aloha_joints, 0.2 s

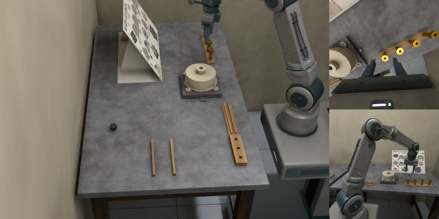R joints 38 20 -16 93 6 68 -34, 377 -389 133, 0 0 -100, -37 -93 0, 50. Torso joints 410. Base. Camera 657 1277 1161, -4 -75 -66, -100 5 0
[0.670, 0.355, -0.283, 1.620, 0.108, 1.180, -0.593, 0.45, 0.410, 0.000, 0.000, 0.000]

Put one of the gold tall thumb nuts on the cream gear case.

[0.746, 0.435, -0.293, 1.538, 0.133, 1.181, -0.679, 0.45, 0.410, 0.000, 0.000, 0.000]
